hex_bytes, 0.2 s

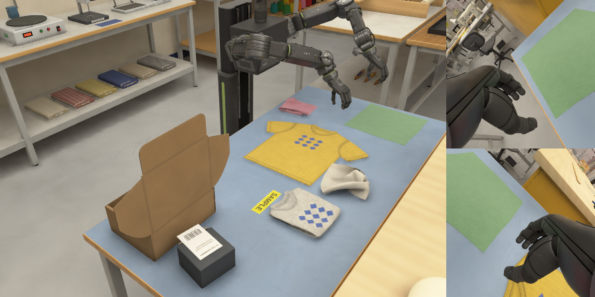R 470 772 1505, 0 100 0, 76 1 -65, 40, tips 13 13 104, 18 66 105, 3 65 105, -10 66 102, -23 67 92. L 684 757 1714, 0 100 1, -76 -1 65, 40, tips 13 -13 105, 17 -65 106, 3 -66 106, -11 -66 102, -23 -68 92. Base. Camera 882, -2 55 84, 100 4 0

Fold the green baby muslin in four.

8979C38748077F781A81180080080080080080080080080080080080080080080089A66A89C7F77FB81F829800800800800800800800800800800800800800800800800800800
